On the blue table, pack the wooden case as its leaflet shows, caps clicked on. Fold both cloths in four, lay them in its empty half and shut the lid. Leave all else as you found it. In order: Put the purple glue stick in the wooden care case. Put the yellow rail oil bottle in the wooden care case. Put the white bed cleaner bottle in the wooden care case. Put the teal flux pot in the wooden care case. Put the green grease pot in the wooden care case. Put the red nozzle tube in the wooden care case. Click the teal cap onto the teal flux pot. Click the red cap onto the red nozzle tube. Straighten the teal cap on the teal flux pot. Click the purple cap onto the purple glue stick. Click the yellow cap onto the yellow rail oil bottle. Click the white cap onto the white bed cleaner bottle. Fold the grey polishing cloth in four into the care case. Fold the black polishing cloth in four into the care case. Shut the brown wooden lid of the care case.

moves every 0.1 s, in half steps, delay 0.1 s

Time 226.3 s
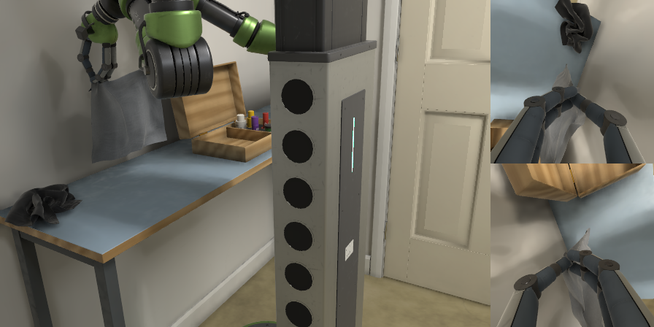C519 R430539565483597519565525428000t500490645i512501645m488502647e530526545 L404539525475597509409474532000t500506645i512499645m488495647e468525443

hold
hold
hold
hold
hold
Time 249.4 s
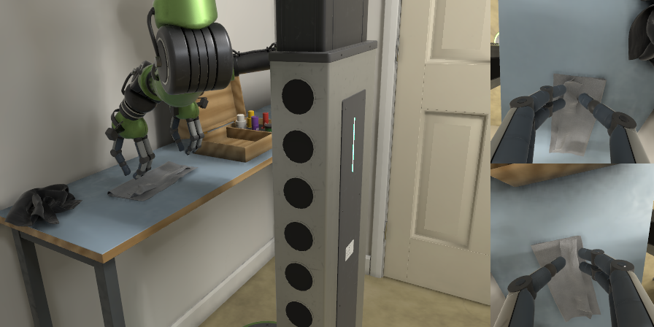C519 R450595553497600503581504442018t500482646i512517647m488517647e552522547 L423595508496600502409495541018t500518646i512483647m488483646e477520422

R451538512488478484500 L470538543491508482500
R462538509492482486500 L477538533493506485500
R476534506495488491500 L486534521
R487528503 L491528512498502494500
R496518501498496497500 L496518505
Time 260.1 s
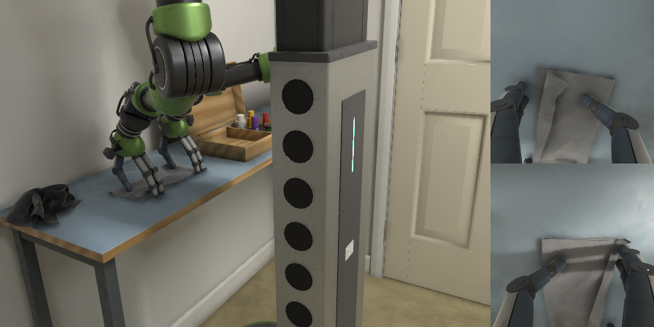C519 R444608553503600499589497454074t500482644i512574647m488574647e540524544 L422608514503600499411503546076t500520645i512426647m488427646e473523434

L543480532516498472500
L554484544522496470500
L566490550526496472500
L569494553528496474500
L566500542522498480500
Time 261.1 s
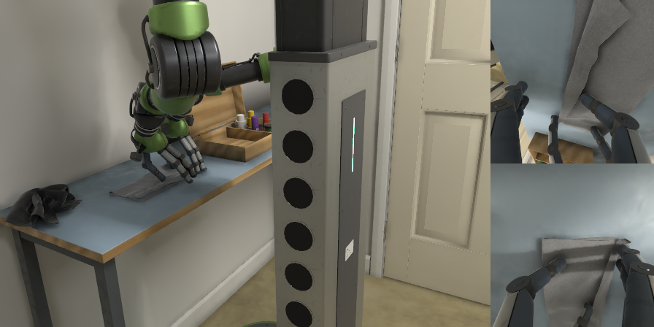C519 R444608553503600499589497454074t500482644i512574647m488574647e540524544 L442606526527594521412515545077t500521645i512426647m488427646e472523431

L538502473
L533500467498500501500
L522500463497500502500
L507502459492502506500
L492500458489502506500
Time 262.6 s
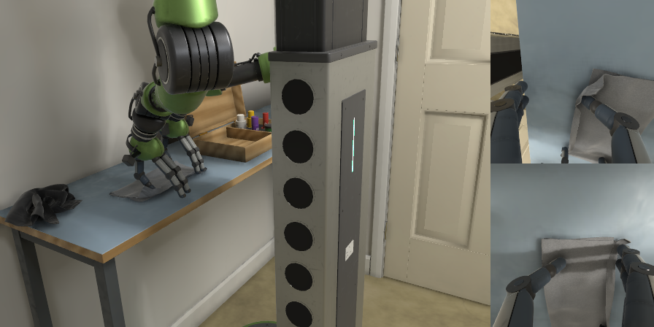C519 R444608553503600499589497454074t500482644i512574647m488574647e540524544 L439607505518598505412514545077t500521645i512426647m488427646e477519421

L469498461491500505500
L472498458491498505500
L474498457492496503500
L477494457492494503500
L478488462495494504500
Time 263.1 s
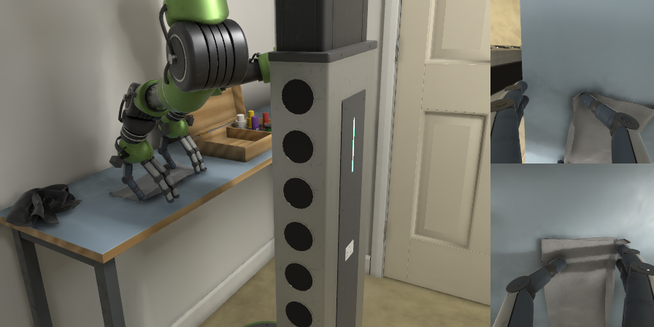C519 R444608553503600499589497454074t500482644i512574647m488574647e540524544 L433606497515599499411514544077t500521645i512426647m488427646e482519421

L481476469495492504500
L484466477495492504500
L486458483494490502500
L488456484494490502500
L491466489
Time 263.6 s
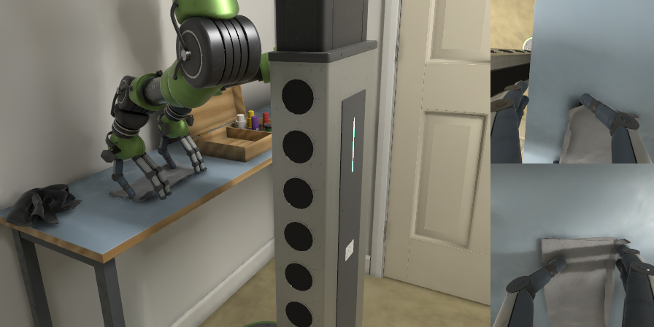C519 R444608553503600499589497454074t500482644i512574647m488574647e540524544 L430601492513599497409514539077t500521645i512426647m488427646e486517420

L495480494
hold
hold
hold
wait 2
R503492500 L493494501500496500500
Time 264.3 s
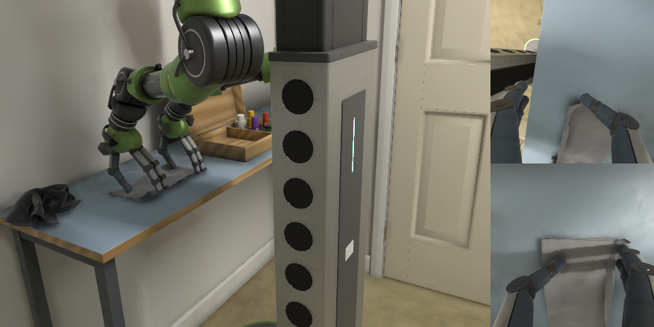C519 R444608553503600499589497454074t500482644i512574647m488574647e540524544 L429598490513599495408514536077t500521645i512426647m488427646e487517420

R502478499500504500500 L484486502500494500500
R499468496500512500500 L473478501500490500500
R495466491500522500500 L464474500500486503500
R495474486499532498500 L459472496500482503500
R493482485499536498500 L458474495500482503500
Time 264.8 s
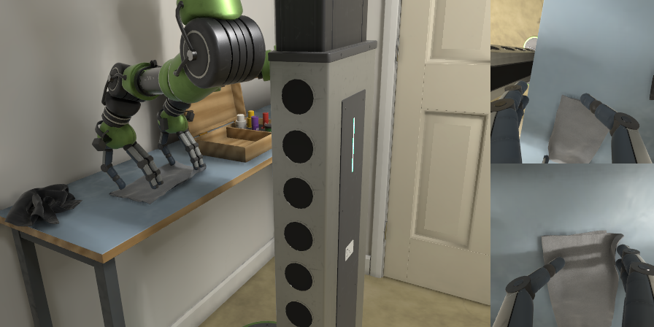C519 R444604552503600498586497448076t500480645i512574647m488574647e541524544 L425595491513599496406513531077t500521645i512426647m488427646e488518422

R493490488500528500500 L468482495
R495496494500518500500
hold
R502500499
hold
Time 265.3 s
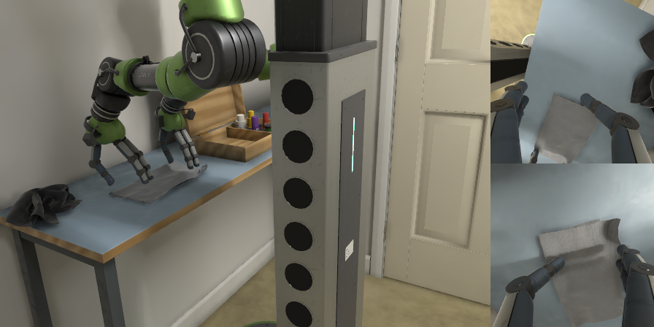C519 R443602551503600498577496436076t500480645i512574647m488574647e538525545 L420592490512599497404513525077t500521645i512426647m488427646e488519426

hold
R499498493500512500500t500489501i500496500m500496500 L488492497501494502500t500505500i500504500m500505500
R496496488500526500500i500488500m500488500 L475484497501488502500i500512500m500512500
R492494483500538500500t500491500 L462478494501484502500m500512500
R491494482499542498500i500490499m500490499 L458476495500482503500t500502500i500510499m500511500
R491494482499544498500i500490499m500489499 L457476493500482503500i500510499m500511500
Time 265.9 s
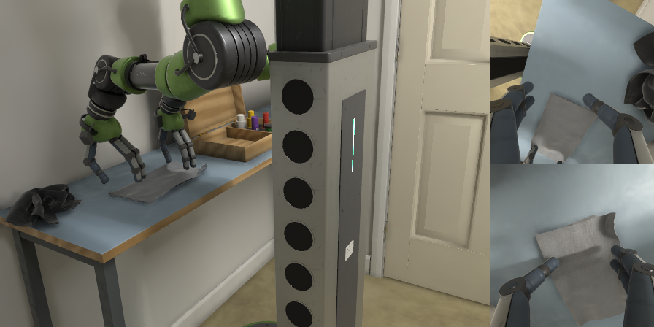C519 R443602549503600497570496429076t500471646i512563647m488563647e537525545 L417590490512599498403512520071t500525645i512437647m488437647e488519428

R492494481499544498500i500489500m500489500 L457476493500482503500i500510500m500512500
R492494481500546500500i500488500m500488500 L455474492500482503500i500511500m500511500
R492492481500546500500i500488500m500487500 L455474492500482503500i500512500m500512500
R492492481500546500500i500488500m500488500 L457474493500482503500i500511500m500512500
R492492481499544498500i500488500m500488500 L457474493500482503500i500512500m500512500
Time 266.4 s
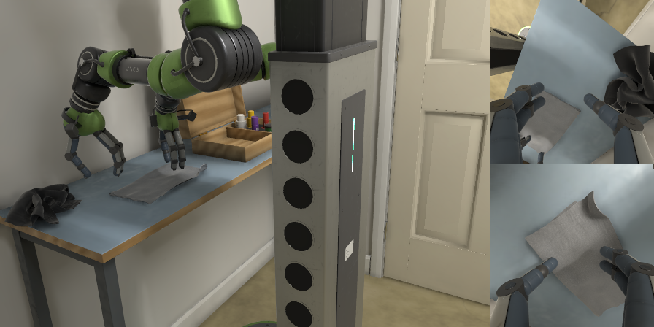C519 R441601546502600496546495411060t500469645i512547647m488547647e531526545 L408586488511599499401511509056t500526645i512452647m488454647e487521433

R492494481499544498500i500488500m500488500 L459476493500482503500i500512500m500512500
R492498481499544498500t500502500i500499500m500499500 L462480494500482503500i500512500m500512500
R492500481500544500500t500509498i500496499m500495499 L469486496500482503500i500512500m500511500
R494504479503544500500t500501500i500499500m500499500 L475490497500482503500t500497499i500501499m500501499
R494504479503544500500t500506498i500491499m500492499 L480494498500484500500t500490497i500505498m500505498
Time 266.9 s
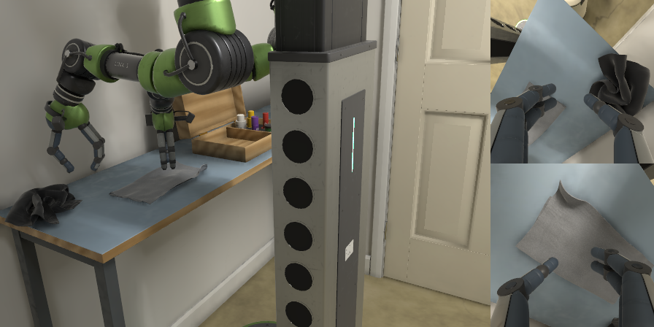C519 R439600542501600495518495402046t500472645i512536647m488535646e524526544 L400582487509600501400509497038t500526645i512469647m488471647e483523438

R492506481503546500500t500495501i500496500m500496500 L482494499500484500500t500498500i500502500m500502500
R491506479503546500500i500497500 L484496499500486500500t500494498i500508499m500508499
R491508479503544500500m500500501 L484496499500484500500t500506502i500503501m500501501
R491506479503544498500 L484496499500484500500
R491508479503544498500 L483496501500484500500i500499501
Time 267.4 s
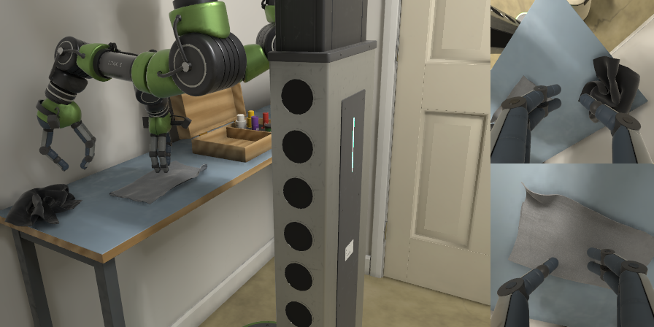C519 R437601538499600497488497401043t500470645i512530646m488530646e517525543 L396581487509600501401509486026t500520644i512476646m488477646e481523441

R491506479503544498500 L484496499500484500500
R493508478502544499500 L484496499500486500500t500501500
R494506479502542499500 L484496499500486500500
R494504482502538499500 L487496500500488500500
R497504487502530499500 L492498499498490501500
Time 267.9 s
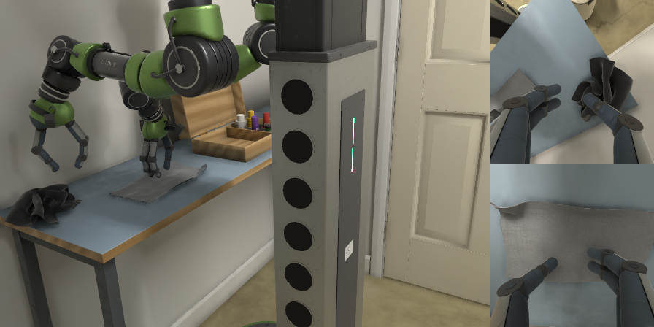C519 R435603534500600499460499408043t500469645i512530646m488530647e509524540 L393580487509600503403509476033t500526646i512475647m488475647e477524443

R497502490502522499500 L494498499
L497498500500496500500
R500500497 L500498500500498500500
L500498500
hold
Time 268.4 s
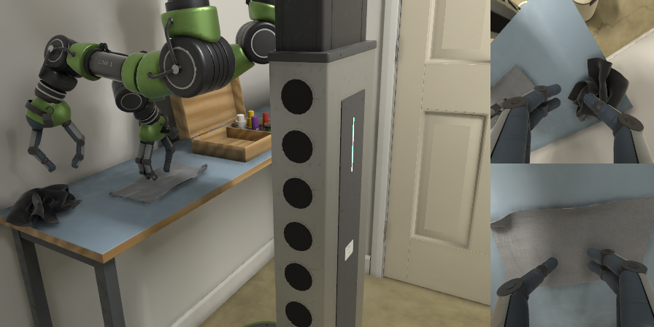C519 R434604532500600500448500415043t500469645i512530646m488530647e505524539 L391580487509600503404509472034t500526646i512475647m488475647e476525444

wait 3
R503498500
hold
hold
R503508500
R504516499500502500500
R504522499
R504522499
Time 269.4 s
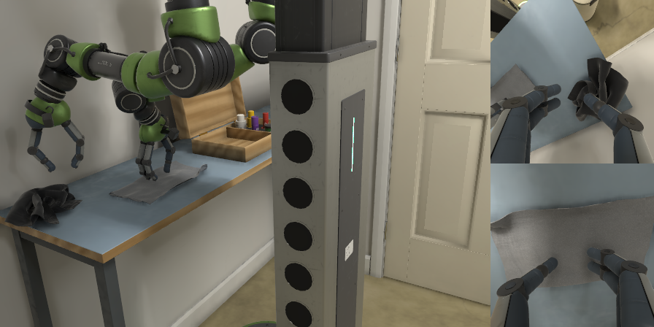C519 R435605532500600500447500415043t500469645i512530646m488530647e505524539 L391580487509600503405509472034t500526646i512475647m488475647e476525444

R503518498
R504514499
R503510500
R503508500
hold
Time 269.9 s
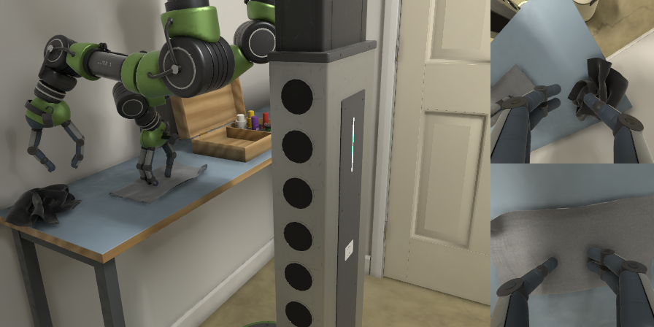C519 R435608532500600499447500415043t500469645i512530646m488530647e504523539 L391580487509600503405509472034t500526646i512475647m488475647e476525444

hold
Rm500501500
hold
Ri500501501
hold
Rt500504501i500497501m500497501
Rt500505500i500496500m500496500
Ri500495500m500496500
Rt500505500i500495500m500495500
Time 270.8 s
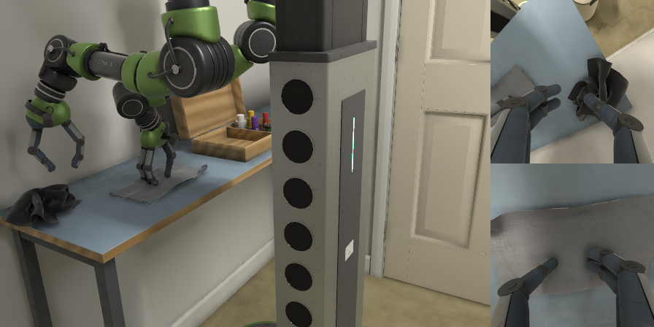C519 R435608532500600500447500415040t500471646i512528647m488528647e504523539 L391580487508600503405509472034t500526646i512475647m488475647e476525444

Rt500505500i500495500
Rt500505500i500495500m500496500
Rt500505500i500495500m500496500
Rt500505500i500496500m500496500
Ri500496500m500496500
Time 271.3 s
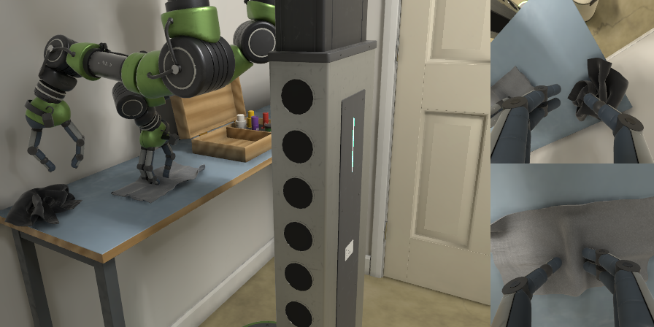C519 R435608532500600500447500415029t500477645i512522646m488523646e503523539 L391580487509600503405509472034t500526646i512475647m488475647e476525444

Rt500504500i500496500m500496500
Rt500504500i500496500m500496500
Rt500504500i500496500m500496500
Rt500504501i500496501m500496501
Rt500504501i500496501
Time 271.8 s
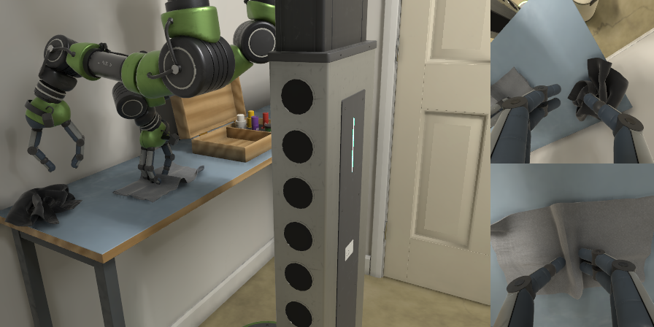C519 R435608532500600500447500415018t500482645i512517646m488517646e503523539 L391580487509600503405509472034t500526646i512475647m488475647e476525444

Rt500504500i500496500m500496500
R506510501t500505500i500495500m500495500
Rt500505500i500495500m500495500
Rt500505500i500495500m500496500
Rt500505500i500495500m500496500
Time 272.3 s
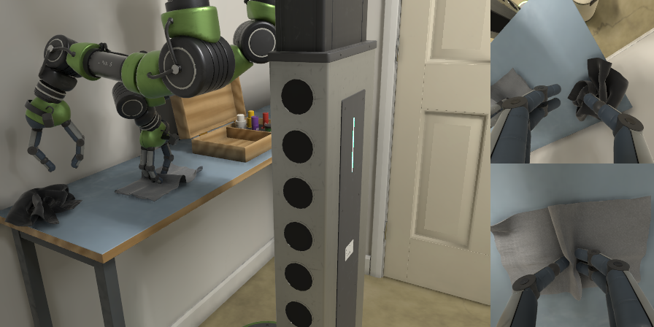C519 R435608532500600500447500415006t500488645i512511647m488512646e503523539 L391580487509600503405509472034t500526646i512475647m488475647e476525444

Rt500499500i500495500m500495500
R506510501500500500500i500495500
Ri500494500m500495500
Ri500495500m500501500
Rt500501500i500499500m500499500
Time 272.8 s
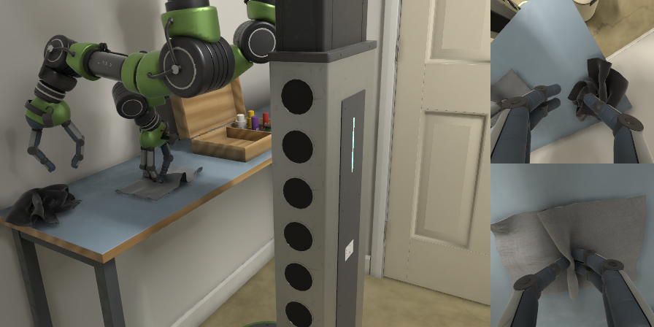C519 R434608532500600499447499415002t500488645i512506647m488508647e503523539 L391580487509600503405509472034t500526646i512475647m488475647e476525444

R506510505t500509497i500494497m500494497
Rt500516493i500488494m500487495
Rt500520489i500484492m500483492
Rt500519490
Rm500486493
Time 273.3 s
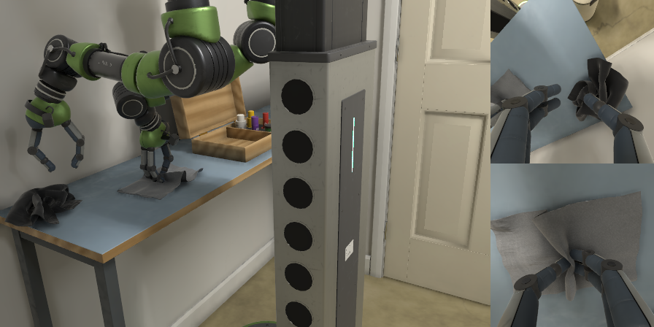C519 R434608532500600499447500415000t500491644i512504646m488505646e504523539 L391580487509600503405509472034t500526646i512475647m488475647e476525444

hold
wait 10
R507494502495496504500
R506478505489490506500
R509458508483484511500
R507438509477480513500
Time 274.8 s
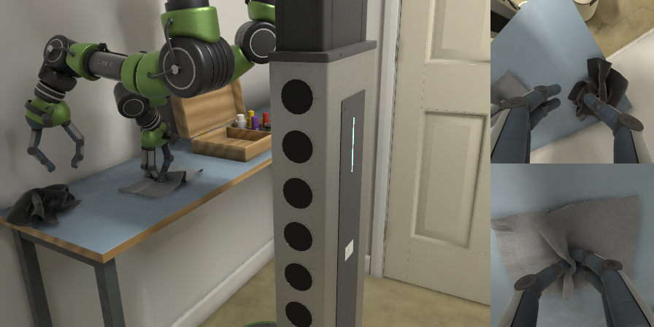C519 R435607532499600498448498415000t500491644i512504646m488505645e505524539 L391580487509600503405509472034t500526646i512475647m488475647e476525444

R511428514475478514500
R514424517475476514500
R519422521475476514500
R520424522478476514500
R522426526478478514500
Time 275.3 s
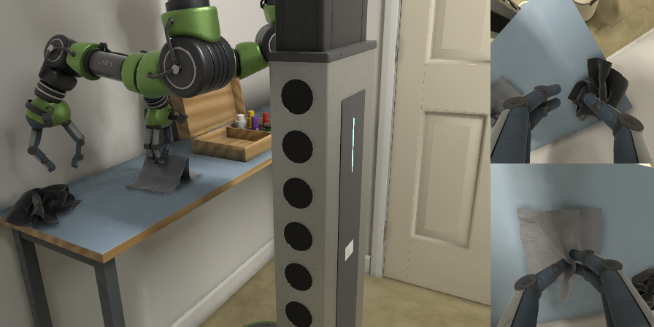C519 R436595534492598481461480410000t500491644i512504646m488505645e518526543 L391580487509600503405509472034t500526646i512475647m488475647e476525444

R525430529480480513500
R530436535483486511500
R533442540
R540450545495498504500
R542454548498502501500
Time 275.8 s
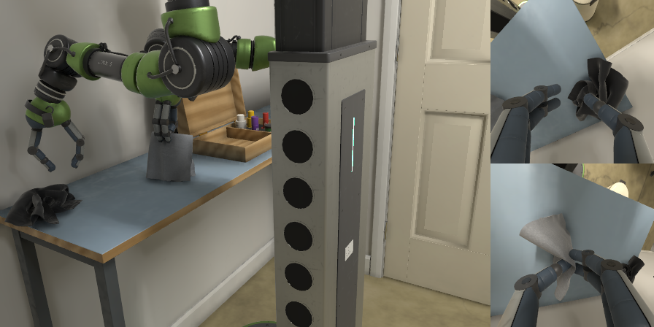C519 R441582540488594468474466410000t500491644i512504646m488505645e529526545 L391580487509600503405509472034t500526646i512475647m488475647e476525444

R545456551
R543458552498504501500
R541462549
R539466543
R531472534499502498500
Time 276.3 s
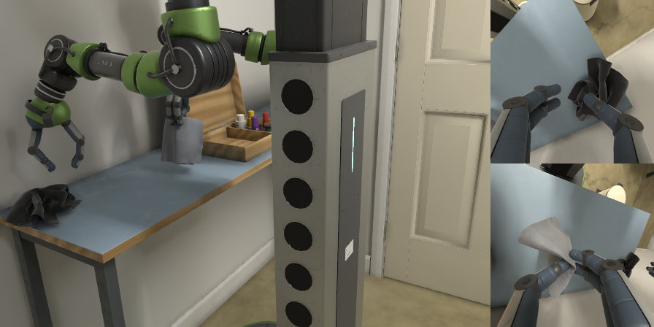C519 R448573550486593467473464411000t500491644i512504646m488505645e537525543 L391580487509600503405509472034t500526646i512475647m488475647e476525444

R525478526
R515486516
hold
hold
hold
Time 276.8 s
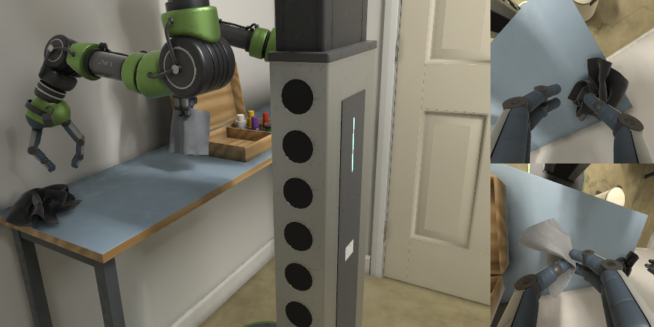C519 R453569555486593466472464411000t500491644i512504646m488505645e539525541 L391580487509600502405509472034t500526646i512475647m488475647e476525444

hold
hold
hold
hold
hold
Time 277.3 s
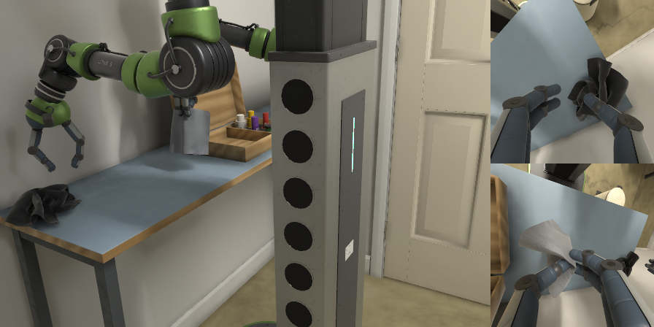C519 R453569555487593466472464411000t500491644i512504646m488505645e539525541 L391580487509600502405509472034t500526646i512475647m488475647e476525444

hold
hold
hold
hold
hold
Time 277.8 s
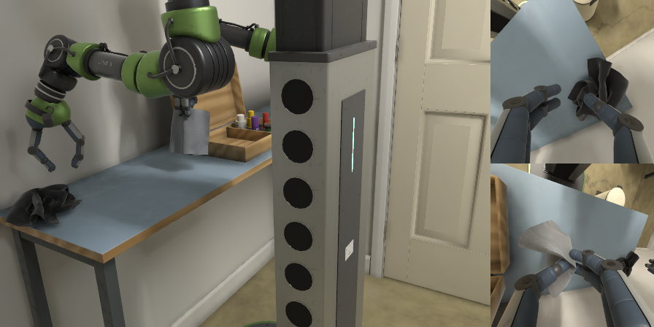C519 R453569555487593466472464411000t500491644i512504646m488505645e539525541 L391580487509600502405509472034t500526646i512475647m488475647e476525444

hold
hold
hold
hold
hold
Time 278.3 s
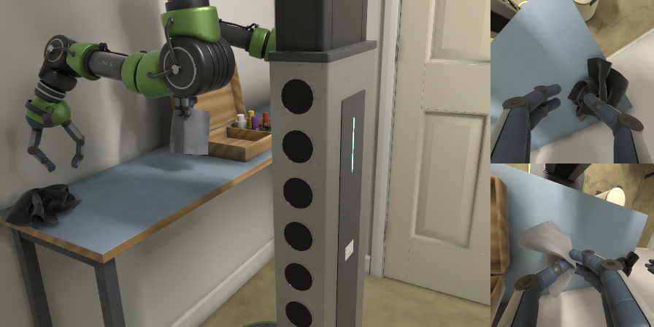C519 R453569555487593466472464411000t500491644i512504646m488505645e539525541 L391580487509600502405509472034t500526646i512475647m488475647e476525444

hold
hold
hold
hold
hold
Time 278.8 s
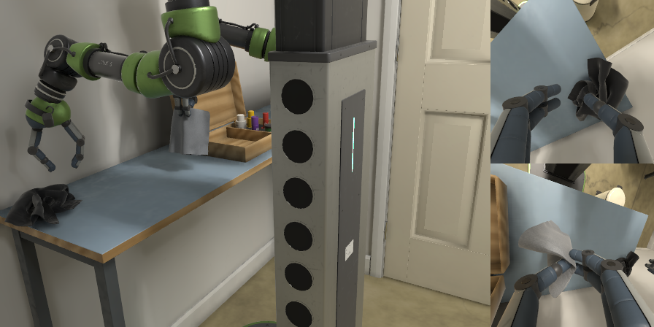C519 R453569555487593466472464411000t500491644i512504646m488505645e539525541 L391580487509600502405509472034t500526646i512475647m488475647e476525444

hold
R510496510502502499500
R519492521502504499500
R531488539503506498500
R539484551505508496500
R545482561506510495500
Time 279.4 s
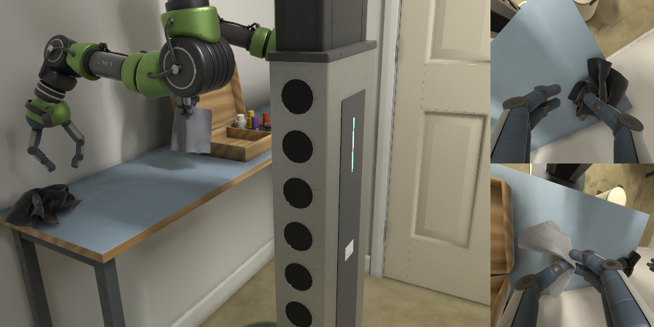C519 R455568558487593467471465411000t500491644i512504646m488505645e540524541 L391580487509600502405509472034t500526646i512475647m488475647e476525444

R548480564506510495500
R549482566506510495500
R550484565508510494500
R549486566509510493500
R549492566514510492500
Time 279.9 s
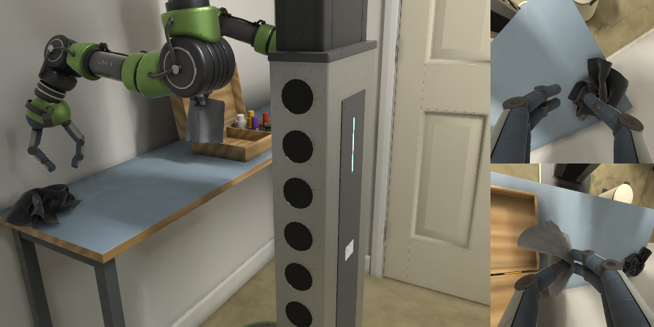C519 R463565570487595471464469412000t500491644i512504646m488505645e541524537 L391580487509600503405509472034t500526646i512475647m488475647e476525444

R549496566515510491500
R549500566518510491500
R549500566518510491500
R549502566518510491500
R549502566518510491500
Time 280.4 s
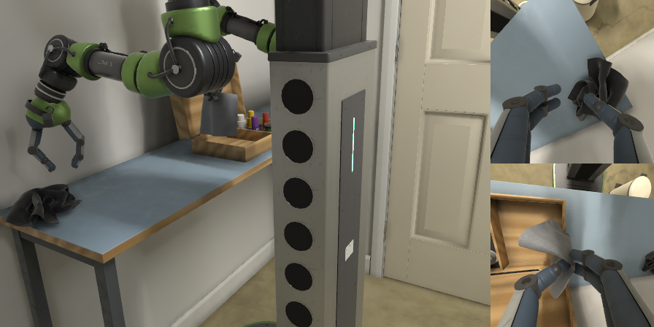C519 R472564583491598481457479412000t500491644i512504646m488505645e541524534 L391580487509600502405509472034t500526646i512475647m488475647e476525444

R549502566518510491500
R548504564518510491500
R548508564519510488500
R544520560519510488500
R541530556519508488500
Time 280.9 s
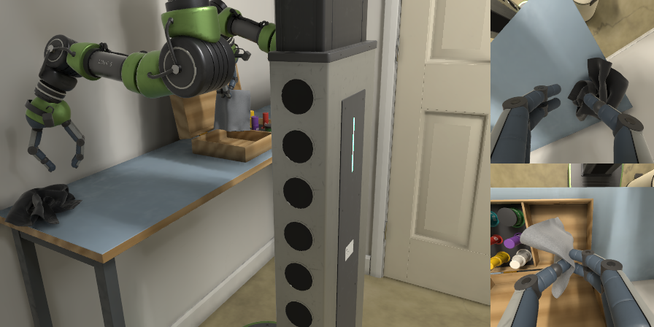C519 R481565596496600493450492414000t500491644i512504646m488505645e540523531 L391580487509600502405509472034t500526646i512475647m488475647e476525444

R537542555520508490500
R536548550520506490500
R534548547517506489500
R532542544514502492500
R525532536511502494500
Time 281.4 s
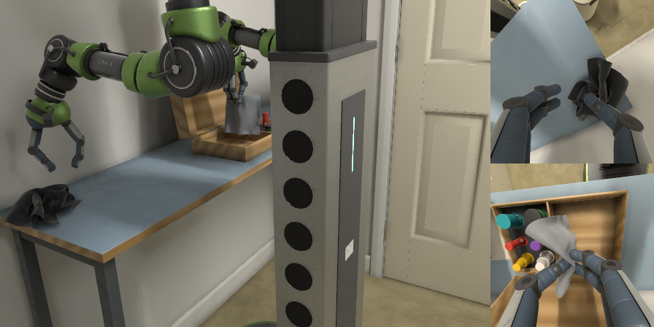C519 R488573607503600504446506416000t500491644i512504646m488505645e539523530 L391580487509600502405509472034t500526646i512475647m488475647e476525444

R521524527509500495500
R511520511
R500520497502500499500
R491528482
R485532474498500501500
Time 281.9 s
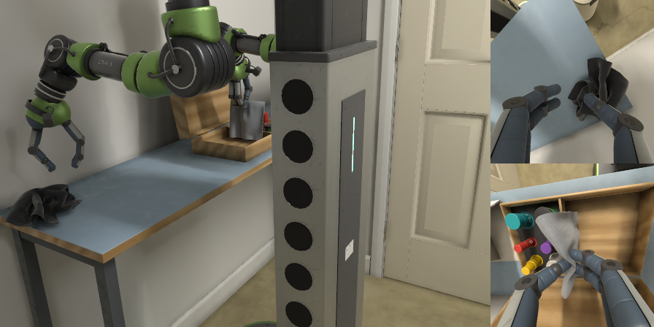C519 R492578612507599510445512417000t500491644i512504646m488505645e538524530 L391580487509600502405509472034t500526646i512475647m488475647e476525444

R481538469498500501500
R480540465497500502500
R479540466
R479540463497500502500
R479538463497500502500
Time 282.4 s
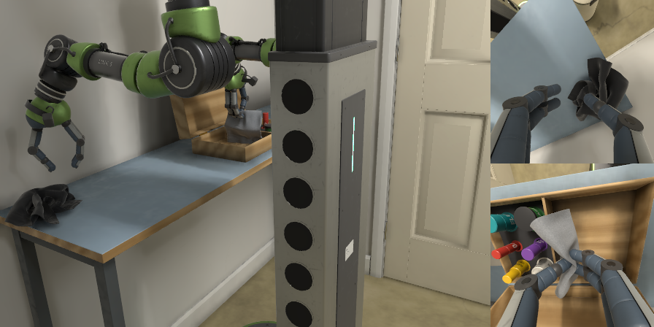C519 R488585606506599508445510417000t500491644i512504646m488505645e540523531 L391580487508600502405509472034t500526646i512475647m488475647e476525444

R479538463497500502500
R479538463497500502500
R477540464497500502500
R477540464497500502500
R479540466497500502500
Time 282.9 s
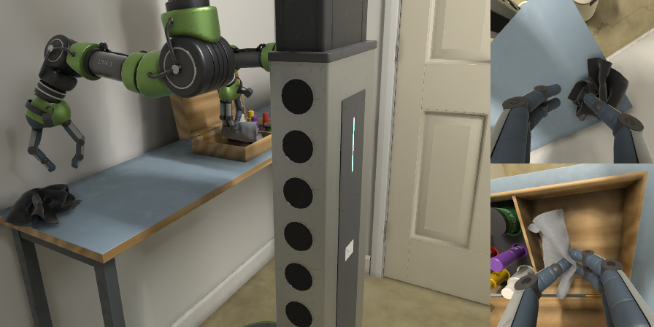C519 R484593600505600506445508417000t500491644i512504646m488505645e541523533 L391580487508600502405509472034t500526646i512475647m488475647e476525444

R480540465497500502500
R481540466495500504500
R483538468
R484534472495500504500
R486528478
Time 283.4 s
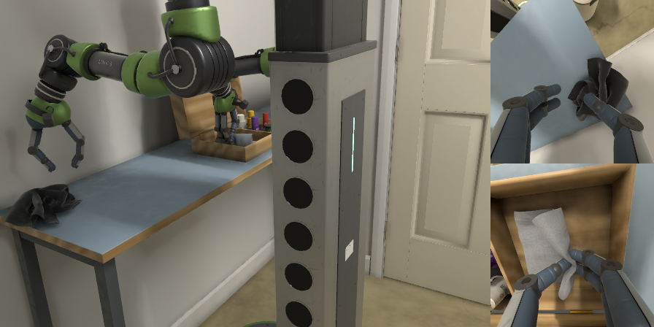C519 R480601593503600504445505417000t500491644i512504646m488505645e541524535 L391580487509600502405509472034t500526646i512475647m488475647e476525444

R489520483
R494512489
hold
hold
hold
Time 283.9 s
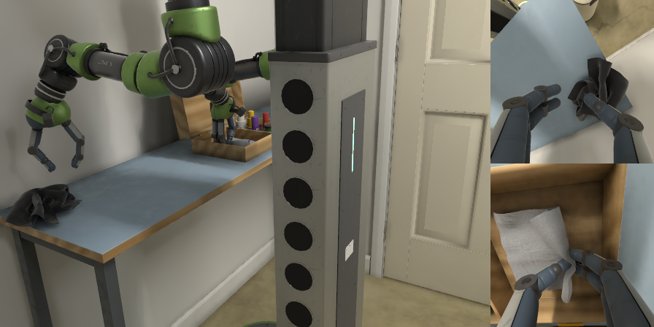C519 R477605590502600503445504417000t500491644i512504646m488505645e540524536 L391580487509600502405509472034t500526646i512475647m488475647e476525444

hold
R500498497505500496500
R500494497514498492500
R499490496525498486500
R498486494532496483500
R497484492538496481500
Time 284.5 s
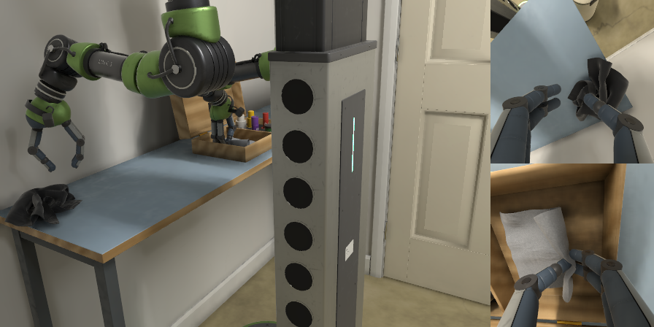C519 R477604590507599510446512417000t500491644i512504646m488505645e540524537 L391580487509600502405509472034t500526646i512475647m488475647e476525444

R497482492540496479500
R495482491542494480500
R494482489542494480500
R496484488539494482500
R494486489535494483500
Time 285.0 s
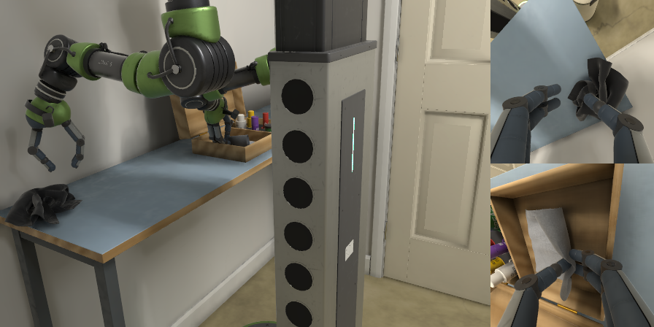C519 R477601589519591537452541422000t500491644i512504646m488504645e538525542 L391580487508600502405509472034t500526646i512475647m488475647e476525444

R495490491527494486500
R497492492521496488500
hold
hold
hold
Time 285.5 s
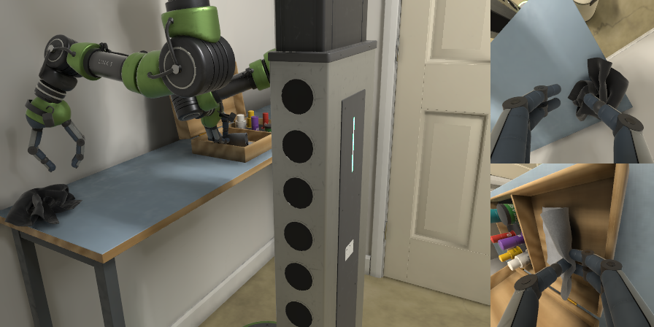C519 R476599588524582551458557429000t500491644i512504646m488504645e533525544 L391580487508600502405509472034t500526646i512475647m488475647e476525444

hold
hold
Rt500496500i500504501m500503502
Rt500487502m500504503
Rt500487502m500506503
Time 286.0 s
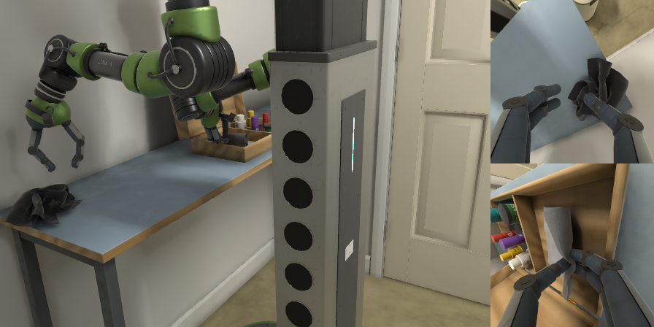C519 R476599588525582552458557429000t500489644i512505646m488505646e533525544 L391580487509600502405509472034t500526646i512475647m488475647e476525444

Rt500486501i500506501
Rt500486501i500508502m500505502
Rt500486500i500510502m500504500
Rt500489500i500511502m500502499
Ri500511503m500500498
